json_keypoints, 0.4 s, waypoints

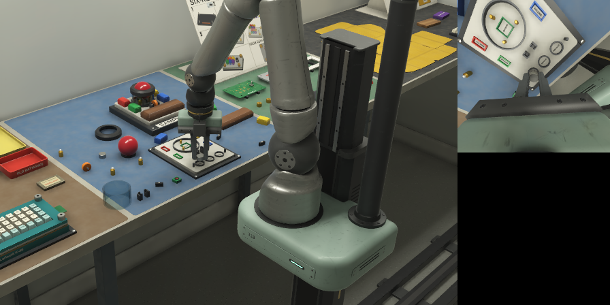R 56 -297 42, 0 0 -100, -71 71 0, 19. Base. Camera 1028 763 883, -62 -61 -50, -71 70 3
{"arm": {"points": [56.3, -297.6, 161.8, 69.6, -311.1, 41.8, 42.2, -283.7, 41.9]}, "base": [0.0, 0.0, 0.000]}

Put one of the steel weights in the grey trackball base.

{"arm": {"points": [56.7, -298.2, 156.8, 68.5, -310.1, 36.8, 44.3, -286.2, 36.9]}, "base": [-0.2, 0.0, 0.000]}
